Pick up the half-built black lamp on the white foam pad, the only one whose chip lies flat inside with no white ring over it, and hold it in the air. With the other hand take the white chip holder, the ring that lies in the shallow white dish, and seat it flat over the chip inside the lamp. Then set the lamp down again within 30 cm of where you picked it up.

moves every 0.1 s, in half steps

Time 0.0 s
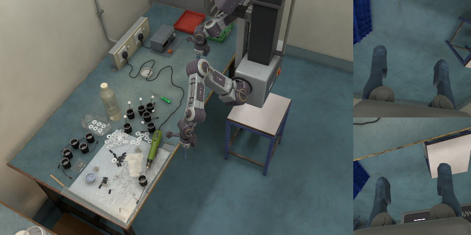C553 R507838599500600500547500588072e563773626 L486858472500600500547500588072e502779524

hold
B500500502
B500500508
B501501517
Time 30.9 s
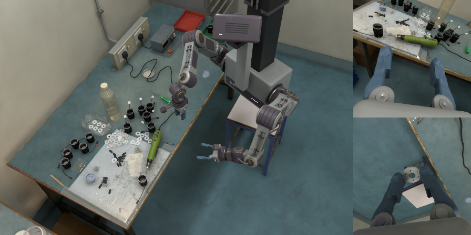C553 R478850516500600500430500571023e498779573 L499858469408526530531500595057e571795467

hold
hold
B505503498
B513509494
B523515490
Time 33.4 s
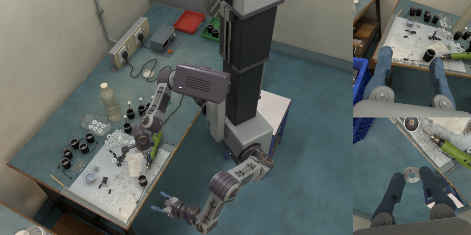C553 R439850460500600500446500584023e471779511 L451858410416526548550500587057e520795393

hold
R500500500500502500500 L498506509
R499500498500506500500 L495514520
R499500498500510500500 L488530541
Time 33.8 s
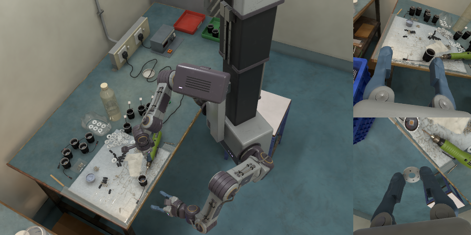C553 R439850460500600500447500585023e471779511 L450860412416526548550500587057e520795393

R499500498500514500500 L484546561
R499500496500516500500 L477560581
R496500495500520500500 L474570594
R496500495500524500500 L473576603
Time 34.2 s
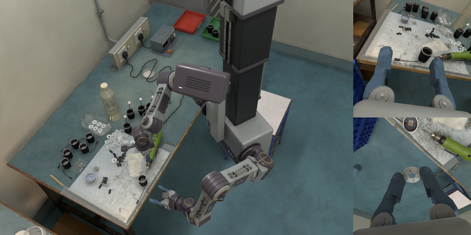C553 R439850459500600500456500590023e471779510 L446869424416526548550500587057e513801396

R496500495500528500500 L473580605
R498498494498530501500 L472582601
R498498492498530501500 L472584593
R498500492498528501500 L469586581
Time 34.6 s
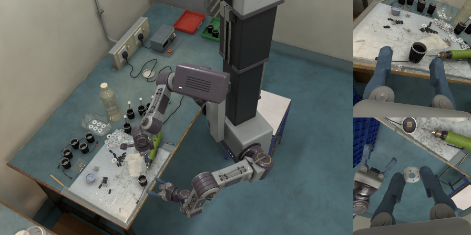C553 R439850458500600500471500596023e470780509 L441883440416526548550500587057e504813403

R498500492500524500500 L469588567
R498500494500522500500 L469586554
R499500496500518500500 L472578543
R499500498500514500500 L479560531
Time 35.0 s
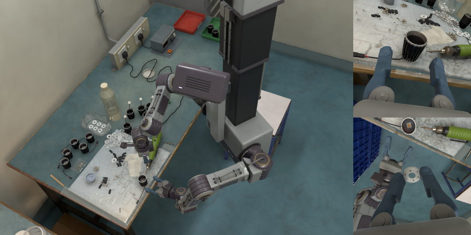C553 R439850457500600500483500598023e469781508 L436896449416526548550500587057e499827408

R499500498500510500500 L485542521
hold
R499500498500504500500
hold
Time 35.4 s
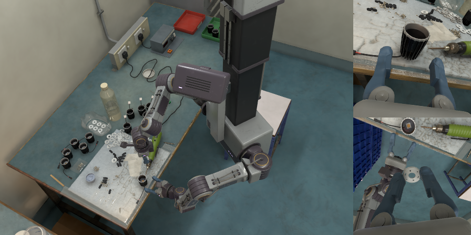C553 R438850457500600500486500599023e469781508 L435900451416526548550500587057e499832410

hold
hold
L489500505
L478502510
L464502520
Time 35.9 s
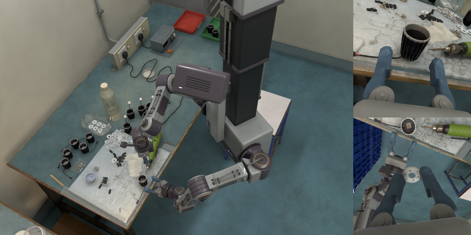C553 R438850457500600500487500599023e469781508 L434900452416526548550500587057e498832411

L453500525
L454500527
L459500524500500500500
L470500519
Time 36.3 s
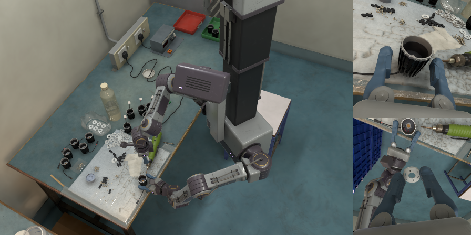C553 R438850457500600500487500599023e469781508 L426900456416526548550500587057e498835414

L478500512
L488500508
hold
hold
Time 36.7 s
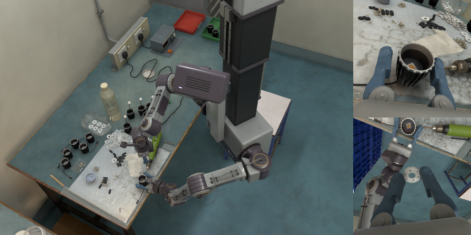C553 R438850457500600500487500599023e469781508 L423900458416526548550500587057e497836416

L500500500500500500479
hold
hold
hold
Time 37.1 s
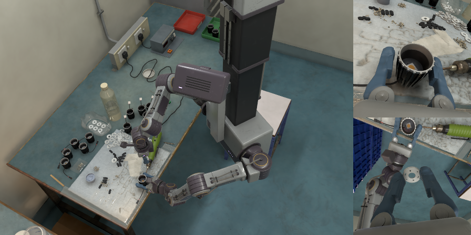C553 R438850457500600500487500599023e469781508 L423900458416526548550500587051e497836416

hold
hold
hold
L500500500500500500492
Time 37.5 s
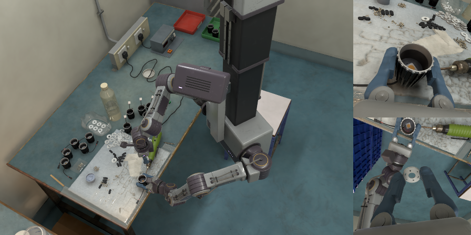C553 R438850457500600500487500599023e469781508 L423900458416526548550500587042e497836416

hold
hold
L500500500500500500504
hold
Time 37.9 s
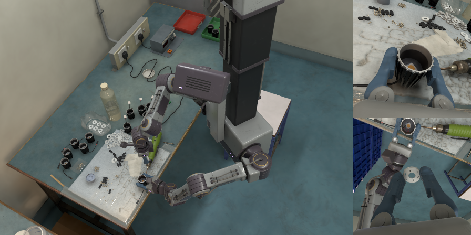C553 R438850457500600500487500599023e469781508 L423900458416526548550500587041e497836416

hold
R498500501 L500498500
R496502499 L500494500
R494502500 L500488500
R489504499 L500480500
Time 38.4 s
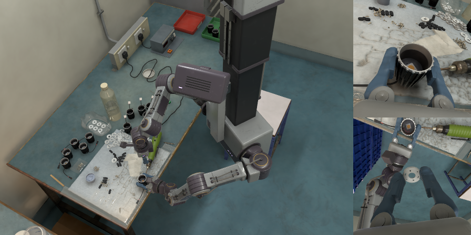C553 R438850457500600500487500599023e469781508 L424900458416526548550500587042e497835416

R487506497 L500472500
R483508498500502500500 L500466500
R481508497 L500462500500502500500
R481510497 L498458501
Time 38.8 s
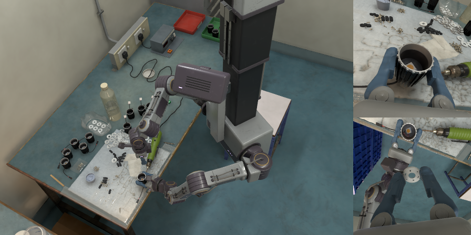C553 R435851457500600500487500599023e468783506 L424895458416526548550500587042e497830415

R479510498 L498456501
R479510498 L500456500
R479510498500502500500 L500456500
R478510496 L500458500
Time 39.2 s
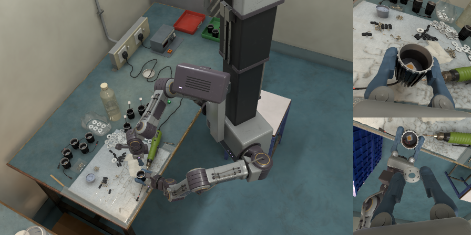C553 R432853456500600500488500599023e467785505 L424888458417526549550500586042e497823415

R479510498 L498458501
R481508497 L498458501
R483506498501502502500 L500464500
R485506498 L500470500
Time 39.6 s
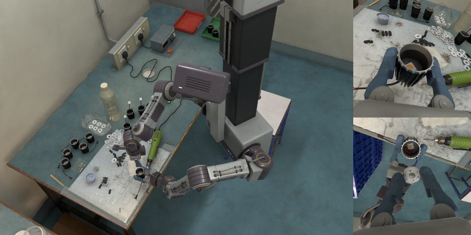C553 R429854456500600500489500599023e467786503 L423881458417526549550500586042e498817414

R489506497 L500478500
R491504498 L500484500
hold
L500496500
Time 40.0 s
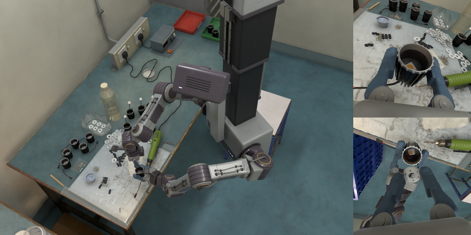C553 R427855456500600500489500599023e466787502 L424878458417526549550500586042e499814414

hold
hold
hold
hold
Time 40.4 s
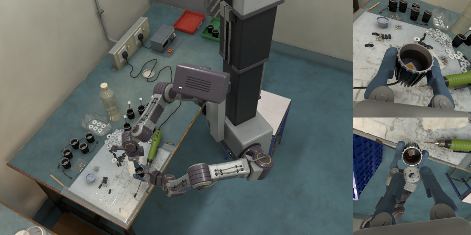C553 R427855456500600500489500599023e466787502 L424878458417526549551500586042e499814414

hold
R500512500
R500526500499498498500
R499546498498494499500
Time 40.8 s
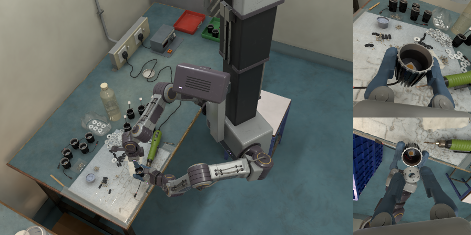C553 R427857456500600500489500599023e466788502 L424878458417526549550500586042e499814414

R499558498498492501500
R499562498498492501500
R499556498
R499546498
